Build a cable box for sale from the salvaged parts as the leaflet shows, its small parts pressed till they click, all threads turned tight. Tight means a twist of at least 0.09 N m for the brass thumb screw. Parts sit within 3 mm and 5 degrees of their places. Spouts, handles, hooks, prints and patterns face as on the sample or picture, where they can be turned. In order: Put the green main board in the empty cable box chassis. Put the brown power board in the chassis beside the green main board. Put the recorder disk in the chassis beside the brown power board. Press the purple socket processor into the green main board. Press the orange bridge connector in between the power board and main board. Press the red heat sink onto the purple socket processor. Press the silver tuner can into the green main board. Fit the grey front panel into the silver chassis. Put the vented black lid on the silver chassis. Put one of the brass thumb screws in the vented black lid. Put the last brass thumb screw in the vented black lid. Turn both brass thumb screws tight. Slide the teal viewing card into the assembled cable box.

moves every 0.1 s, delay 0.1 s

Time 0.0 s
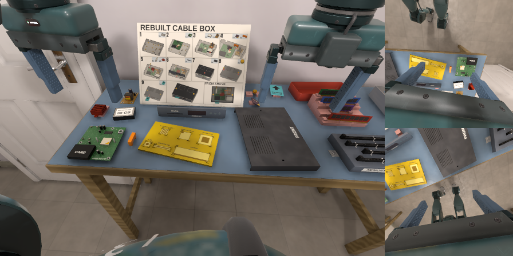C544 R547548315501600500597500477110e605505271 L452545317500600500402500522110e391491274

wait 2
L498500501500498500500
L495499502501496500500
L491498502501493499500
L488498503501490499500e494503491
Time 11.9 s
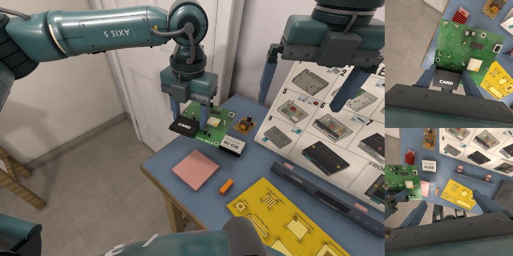C544 R547548315501600500597499477110e605505270 L498575332500600500589500455061e423526320

hold
hold
hold
hold
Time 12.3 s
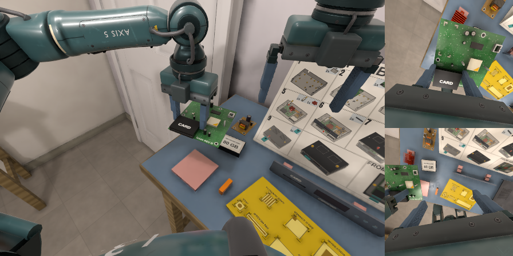C544 R547548315501600500597499477110e605505270 L498575332500600500589500455061e423526320

R499500504500515501500
R498502510500532502500
R497508514500544502500
R496513515499551502460e494495502
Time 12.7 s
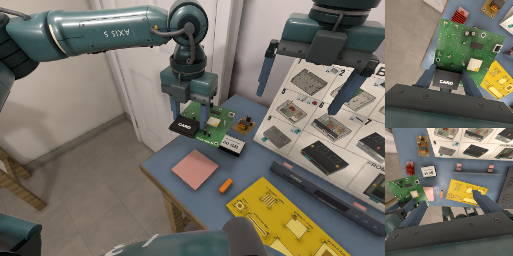C544 R546550319499600501580502440110e604504271 L498575332500600500589500455061e423526321

R496515516499554503460e493494502
R497515517500555503460e494496502
R497516517500555503460e494498504
R497516516500554503460e492496504
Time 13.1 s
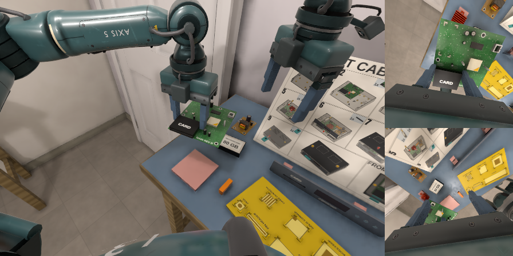C544 R545557326495600503508503400083e601502273 L498575332500600500589500455061e423526321

R497516517500555502460
R497515517500555502468
R497516518500555503500
R498517520500555503500e486496508
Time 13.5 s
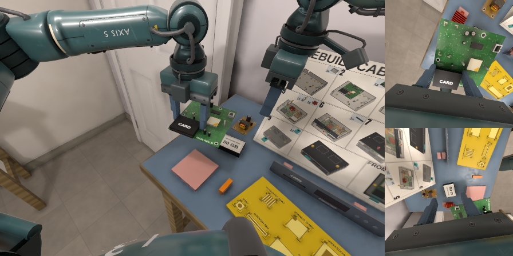C544 R544564334495600507432502427047e596501275 L498575332500600500589500455061e423526321

R500520525501555502500e481497511
R502522531501555501500e476501515
R503526537501555501500e472507520
R505528542502555500500
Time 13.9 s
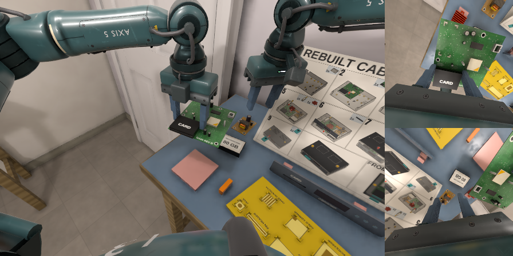C544 R544574347501599510400500503042e586501282 L498575332500600500589500455061e423526321

R506529545502554499500e467527528
R505531543502550499500e471540528
R504537527502531500500e485538520
R502541509501511500500e496528511
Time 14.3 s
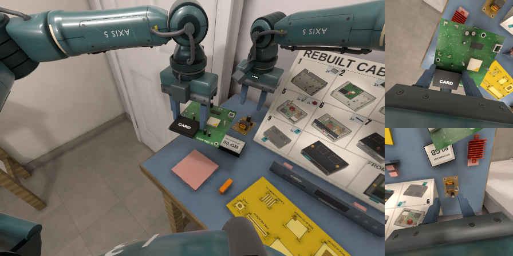C544 R547588364509599510424500565042e574516293 L498576332500600500589500455061e423526320

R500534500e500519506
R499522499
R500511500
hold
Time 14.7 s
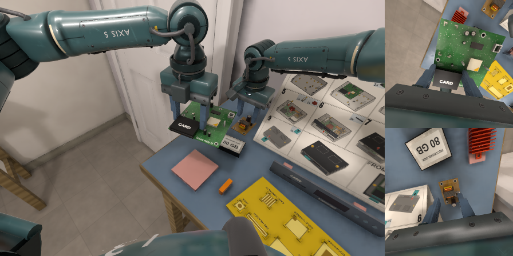C544 R547599364509599510425500566042e574522295 L498576332500600500589500455061e423526320

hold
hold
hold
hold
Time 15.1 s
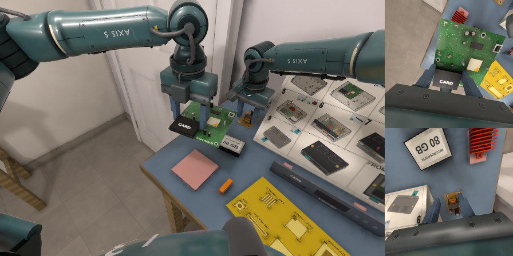C544 R547599364509599510425500566042e574522295 L498576332500600500589500455061e423526321

hold
R500487497
R500474491500498500500
R499473475498495501500
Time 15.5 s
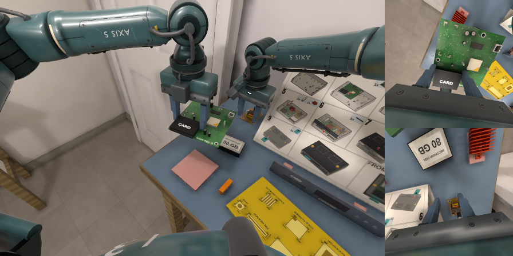C544 R547593362509599511424500565042e576518293 L498576332500600500589500455061e423526320

R498479459497492502500
R498486449496489503500
R498491446496488503500
R500491446496488502500
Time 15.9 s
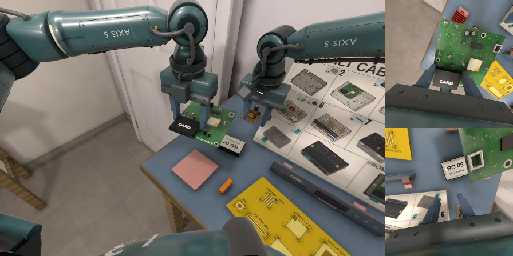C544 R546586342504600507415500553042e589507284 L498576332500600500589500455061e423526321

R502489449495488502500e525483475
R504490456495489502500
R504493465496492502500
R503501479497495501500
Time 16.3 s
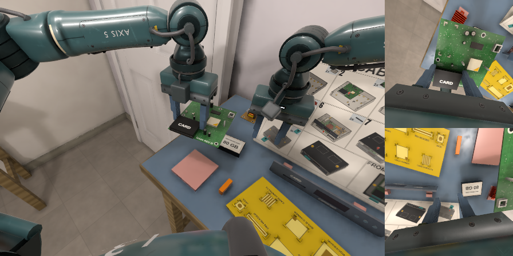C544 R547582323500600502408500539042e599502274 L498576332500600500589500455061e423526321

R502508491
R500508497499499500500
hold
hold
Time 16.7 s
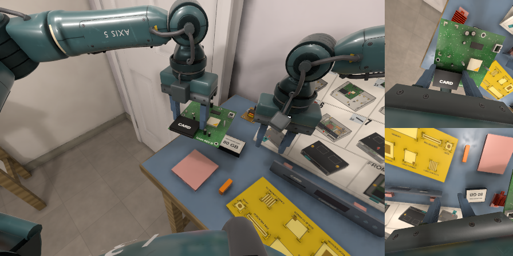C544 R547584320500600500407500537042e600503274 L498575332500600500589500455061e423526321

hold
B499499499
B499496496
B498492492
B497488488
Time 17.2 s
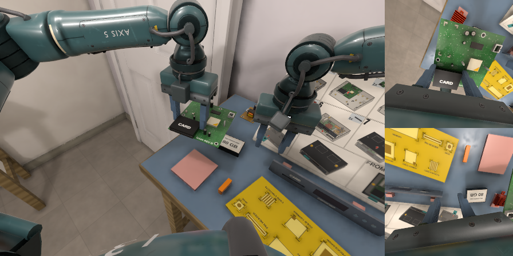C544 R547584320500600500407500537042e601503273 L498575332500600500589500455061e424526321

B496484484
B495480479
B494477476
B493474473
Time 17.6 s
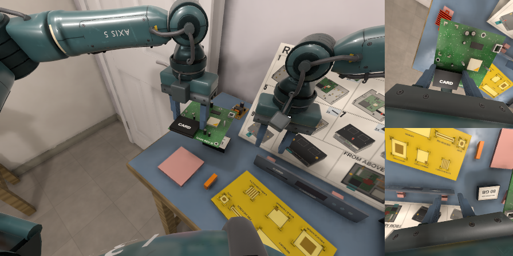C544 R547584320500600500407500537042e601503272 L498576332500600500589500455061e426526321

B492471470
B491468468
B490466466
B490465464
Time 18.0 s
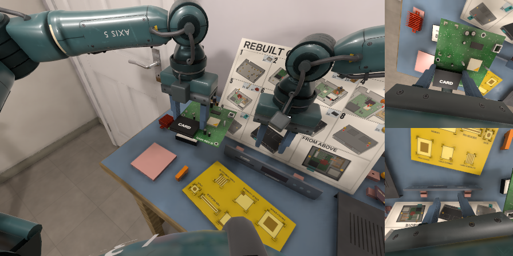C544 R547584320500600500407500537042e602503272 L498576332500600500589500455061e427526320

B490464463
B490463462
B490463462
B490464462
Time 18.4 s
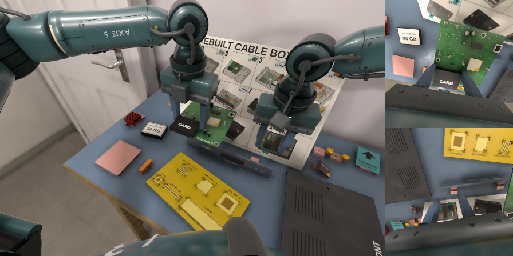C544 R547584320500600500407500537042e602503272 L498576332500600500589500455061e427526321

B490464463
B490465464
B491467466
B491469468
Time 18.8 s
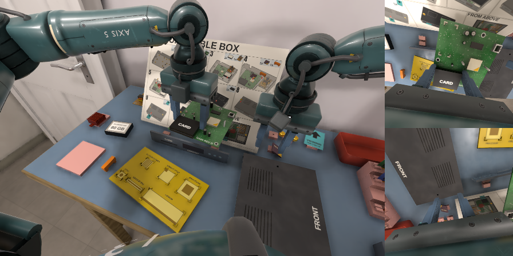C544 R547584320500600500407500537042e602503272 L498576332500600500589500455061e426526321

B492471471
B493474473
B494477477
B495480480
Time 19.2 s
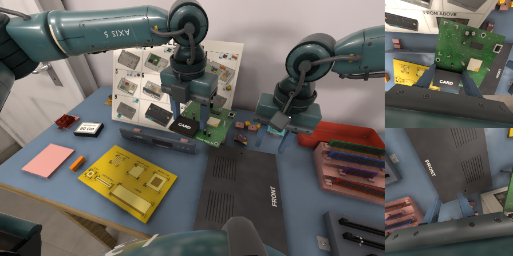C544 R547584320500600500407500537042e601503273 L498575332500600500589500455061e425526321

B496484484
B497488488
B498493492
B499497496
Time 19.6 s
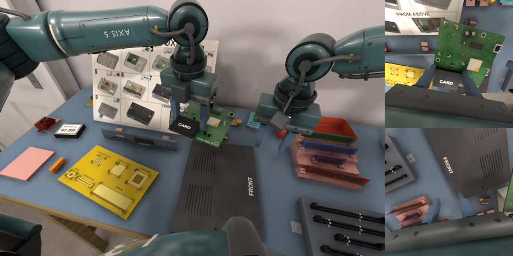C544 R547584320500600500407500537042e600503274 L498575332500600500589500455061e423526321

B500498498
B502495496
B503491491
B504487486
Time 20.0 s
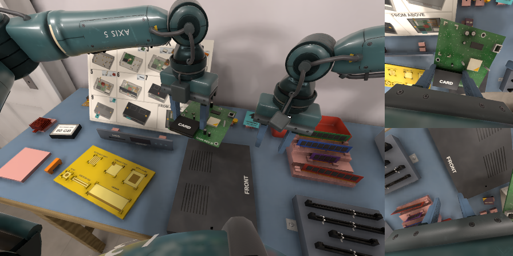C544 R547584320500600500407500537042e601503274 L498575332500600500589500455061e425526321

B504482482
B505478478
B506475475
B507472472
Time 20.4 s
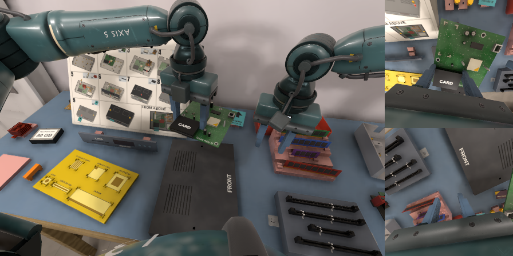C544 R547584320500600500407500537042e602503273 L498575332500600500589500455061e426526321

B508470468
B509468466
B509465464
B509464463
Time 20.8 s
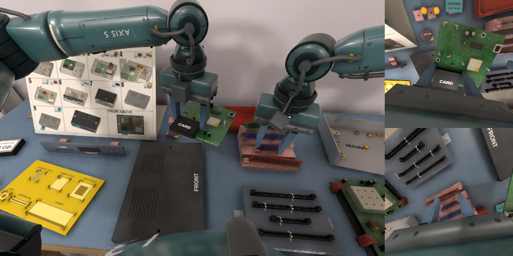C544 R547584320500600500407500537042e603503273 L498576332500600500589500455061e427526322

B509463462
B509462462
B509463462
B509463462
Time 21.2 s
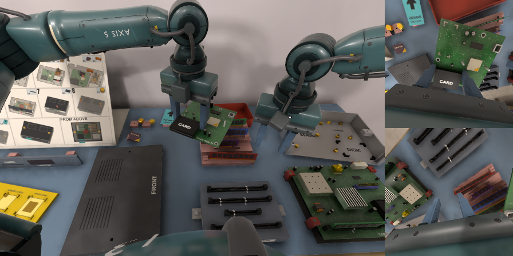C544 R547584320500600500407500537042e602503273 L498576332500600500589500455061e427526322

B509464463
B508466465
B508468466
B508470469
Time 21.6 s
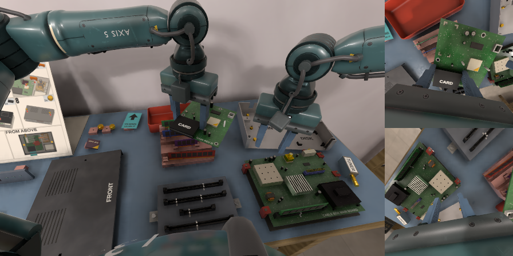C544 R547584320500600500407500537042e602503273 L498576332500600500589500455061e426526322

B507473472
B506476476
B505480479
B505483483
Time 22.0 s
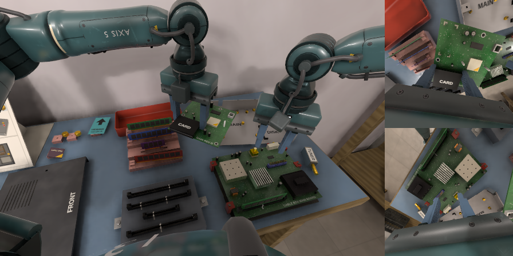C544 R547584320500600500407500537042e601503273 L498575332500600500589500455061e425526321

B504487487
B502492491
B501496495
hold
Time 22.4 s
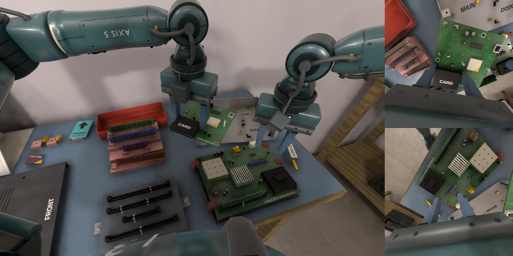C544 R547585320500600500407500537042e599503274 L498576332500600500589500455061e423526321

hold
hold
hold
hold
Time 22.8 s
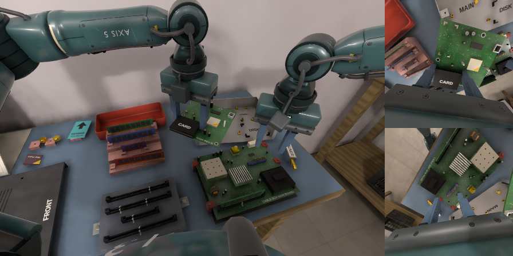C544 R547584320500600500407500537042e600503274 L498575332500600500589500455061e423526321

L504502510500493500500
L510506522500486500500
L518514533500479500500
L524520542500474500500
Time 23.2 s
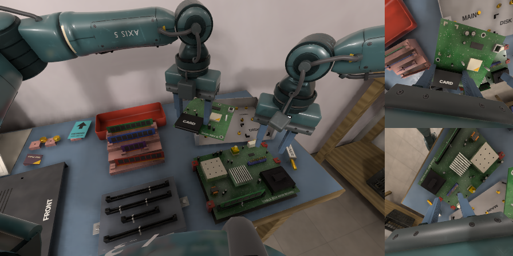C544 R547584320500600500407500537042e600503274 L502579341500600500596500473061e429527322

L529520545500474499500
L531518543501477499500
L525521533501483500500
L517525521501489500500
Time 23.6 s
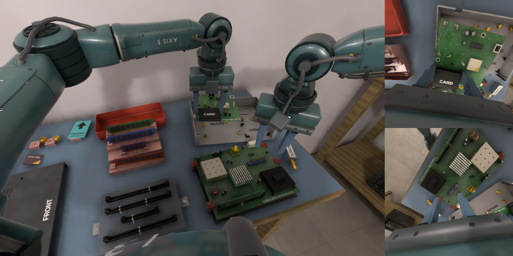C544 R547584320500600500407500537042e599503274 L514588358500600499600501507061e446532325

L508522511501495499500
L503517504
L500509501
L500503499500500500500
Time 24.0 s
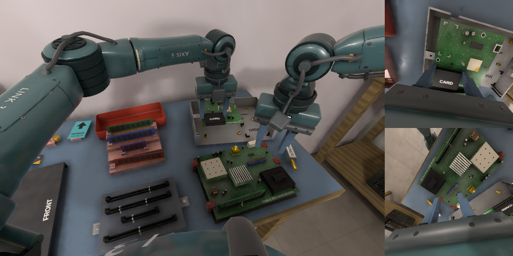C544 R547584320500600500407500537042e600503274 L516596361500600500599500511061e449536325

hold
hold
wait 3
L501507500500500501500
L502514500500500502500
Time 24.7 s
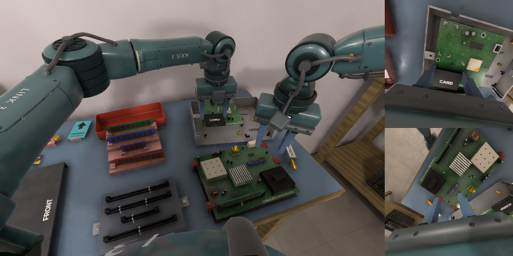C544 R547584320500600500407500537042e600503274 L516596361500600500599500511061e450537325

L502517500
L501514500
L500508500
hold
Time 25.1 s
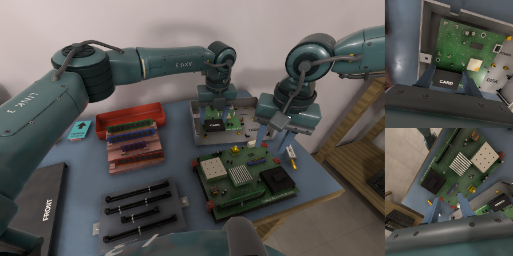C544 R547584320500600500407500537042e600503274 L517602361498600500599502511061e451539325

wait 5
L501500500
L501502500
L501506499
L500508499
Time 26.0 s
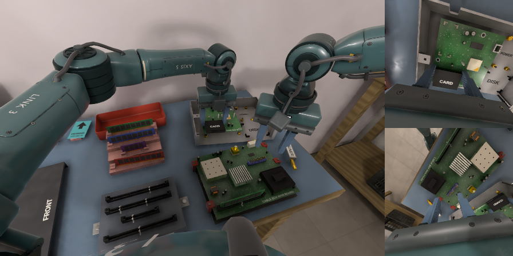C544 R547584320500600500407500537042e600503274 L517603361499600500599501511061e452540325

L500509500
L500508501
L500505500
L499503500500501500500
